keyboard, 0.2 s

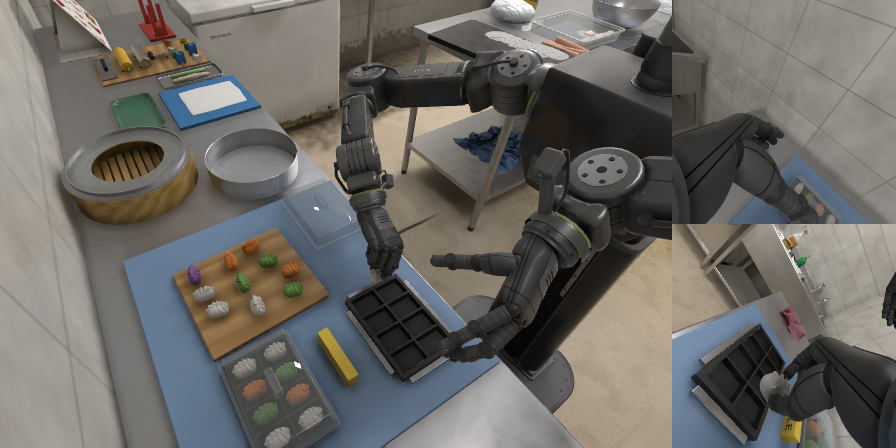R 80 572 438, -16 94 -29, 57 -15 -80, 6, tips 12 26 104, 13 53 105, 5 37 57, -8 35 51, -18 34 46. L 115 356 231, -87 48 11, 5 -14 99, 81, tips 13 10 103, 18 -89 104, 3 -90 105, -11 -90 102, -24 -88 86. Camera 671, 0 72 70, 100 0 0

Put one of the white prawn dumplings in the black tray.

R> d15 f10 w5 q5 x6
